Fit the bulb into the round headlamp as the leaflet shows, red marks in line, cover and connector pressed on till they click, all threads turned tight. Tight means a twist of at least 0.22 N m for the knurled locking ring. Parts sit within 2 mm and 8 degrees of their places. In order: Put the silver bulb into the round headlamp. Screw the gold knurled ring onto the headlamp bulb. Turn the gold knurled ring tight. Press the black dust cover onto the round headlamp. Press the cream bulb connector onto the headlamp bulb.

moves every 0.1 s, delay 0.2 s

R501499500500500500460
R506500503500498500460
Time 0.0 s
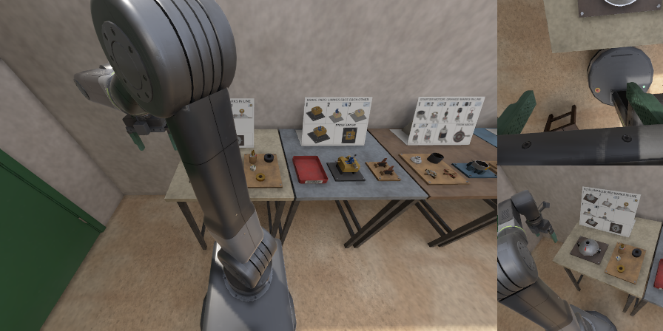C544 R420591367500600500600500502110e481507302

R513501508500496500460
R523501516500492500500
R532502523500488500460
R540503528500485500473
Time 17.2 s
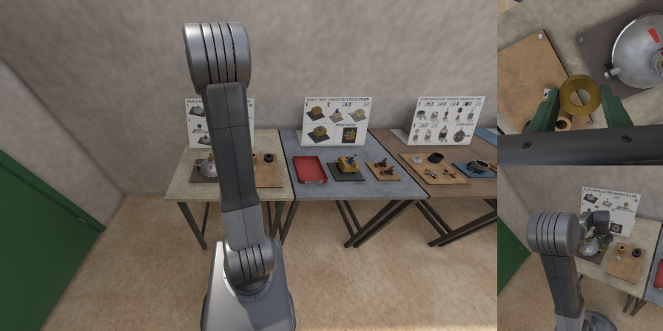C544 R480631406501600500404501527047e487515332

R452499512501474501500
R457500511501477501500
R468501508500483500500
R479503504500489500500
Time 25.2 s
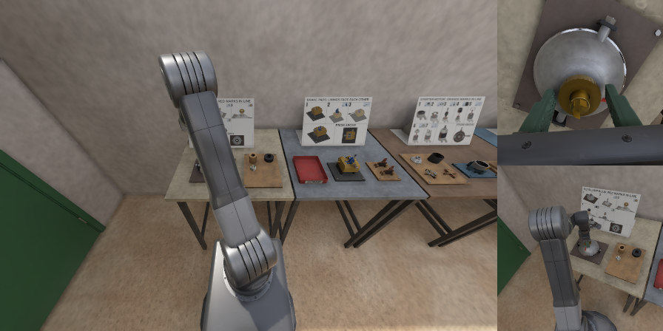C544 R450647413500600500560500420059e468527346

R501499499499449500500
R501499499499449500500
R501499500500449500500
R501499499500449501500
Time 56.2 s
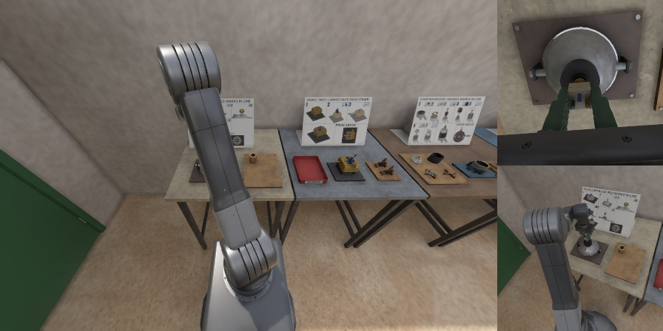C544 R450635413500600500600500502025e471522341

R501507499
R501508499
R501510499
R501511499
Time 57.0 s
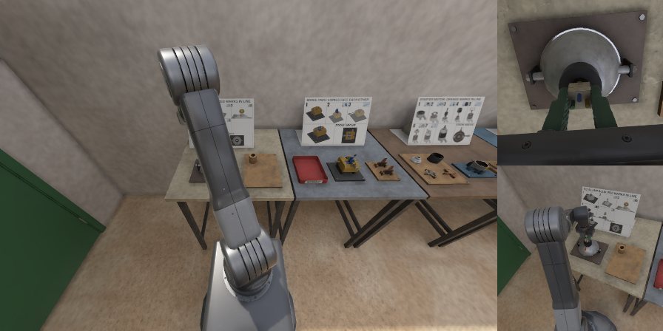C544 R450639414499600501600501502025e470524343

R501503499
R501500499
R501498499
hold
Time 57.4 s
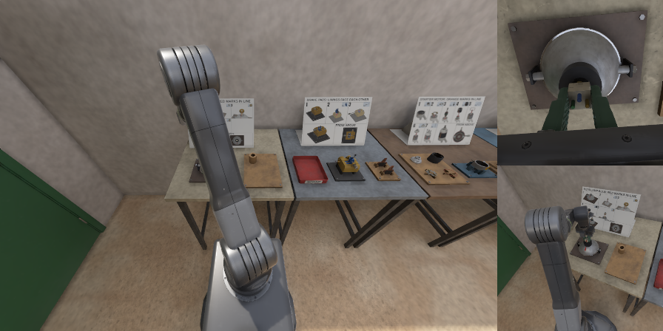C544 R450639414499600500600501502025e470524343

hold
R501498499500500500516
hold
hold
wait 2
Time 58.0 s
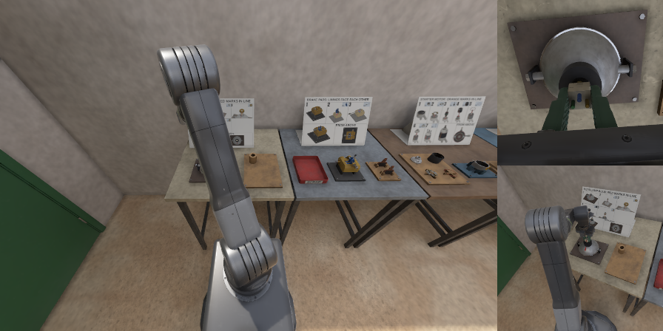C544 R450639413500600500600500502025e470524342

hold
R501495499500500500529
R501488499
R501479499
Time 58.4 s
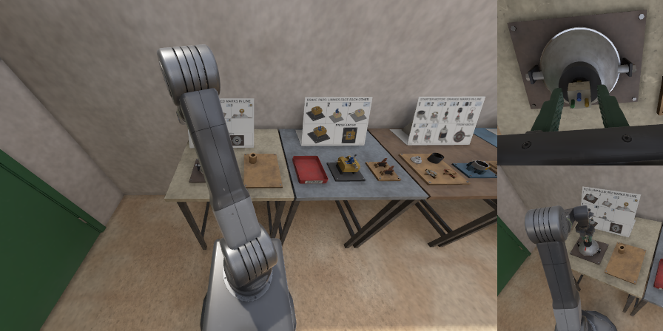C544 R450638413500600500600500502050e470524342

R501471498
R502469494
R504473489
R507480482
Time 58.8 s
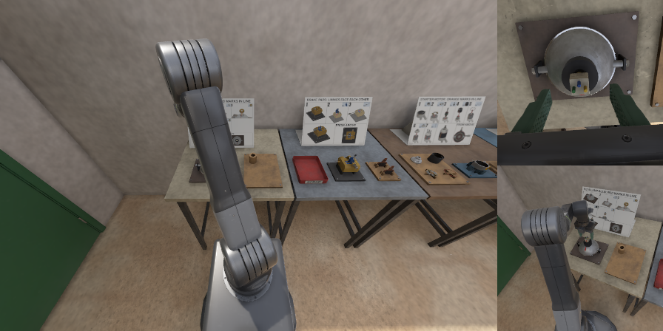C544 R450628413500600500600500502070e472521339

R509485476
R509490476
R507494482
R504497489
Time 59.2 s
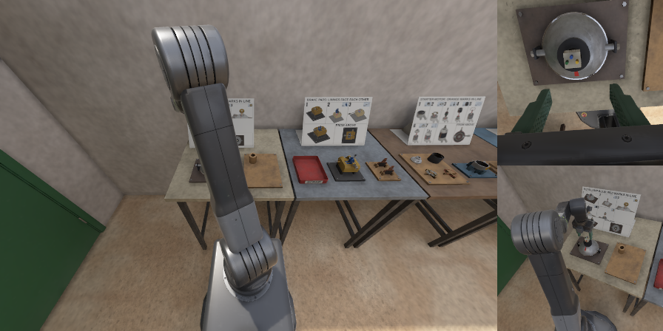C544 R453620405500600500600500502070e476516330

hold
hold
hold
hold
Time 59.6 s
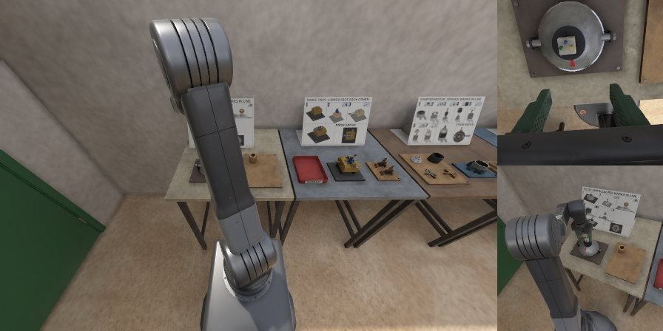C544 R454619402500600500600500502070e478513326

hold
hold
hold
hold
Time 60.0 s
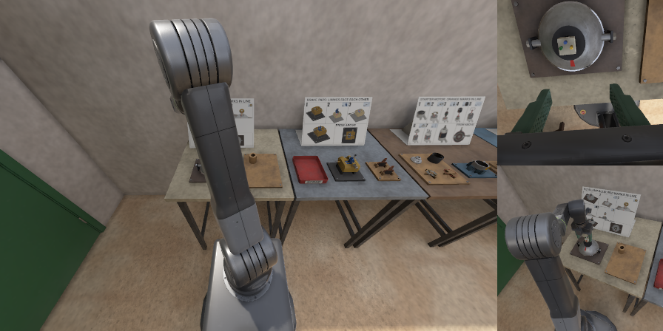C544 R454620402500600500600500502070e478513326

hold
hold
hold
hold
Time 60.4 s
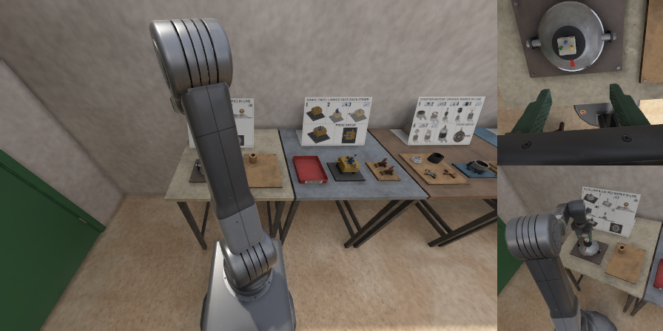C544 R454620402500600500600500502070e478513326

done
